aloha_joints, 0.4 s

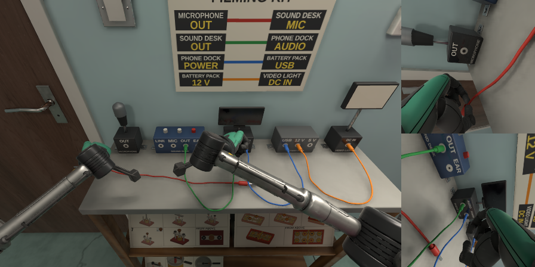R joints 51 20 -62 103 -6 -109 34, 515 -121 81, 7 -63 -78, 100 3 7, 6, tips 17 31 106, 18 62 108, 7 43 74, -10 40 66, -21 39 59. L joints 27 43 -34 106 -5 -83 24, 534 347 27, 4 63 -77, -100 -1 -7, 0, tips 17 -36 106, 19 -53 108, 6 -44 67, -10 -42 59, -22 -41 53. Torso joints 282. Base. Head 0 34. Camera 127 -1 497, 78 0 -63, 0 -100 0
[0.467, 0.750, -0.588, 1.847, -0.084, -1.440, 0.412, 0.00, 0.017, -0.036, 0.106, 0.019, -0.053, 0.108, 0.006, -0.044, 0.067, -0.010, -0.042, 0.059, -0.022, -0.041, 0.053, 0.894, 0.357, -1.086, 1.797, -0.106, -1.911, 0.601, 0.06, 0.017, 0.031, 0.106, 0.018, 0.062, 0.108, 0.007, 0.043, 0.074, -0.010, 0.040, 0.066, -0.021, 0.039, 0.059, 0.282, 0.000, 0.000, 0.000, 0.001, 0.593]

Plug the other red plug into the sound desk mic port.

[0.464, 0.753, -0.585, 1.845, -0.081, -1.434, 0.413, 0.00, 0.017, -0.040, 0.105, 0.020, -0.050, 0.107, 0.006, -0.044, 0.066, -0.010, -0.042, 0.059, -0.021, -0.041, 0.054, 0.896, 0.351, -1.089, 1.793, -0.109, -1.914, 0.600, 0.07, 0.017, 0.031, 0.106, 0.017, 0.062, 0.107, 0.007, 0.043, 0.074, -0.010, 0.040, 0.065, -0.021, 0.039, 0.060, 0.282, 0.000, 0.047, 0.002, 0.001, 0.591]
